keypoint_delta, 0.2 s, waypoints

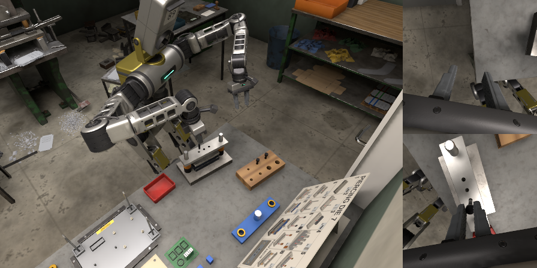R -33 745 678, 16 98 8, 46 -1 -89, 14. L 165 792 933, 12 97 -22, -89 1 -45, 43. Base. Camera 935, -2 73 69, 100 3 0

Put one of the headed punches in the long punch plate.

R499508499501500496495500508 L500501501499498497500499497 B500500500
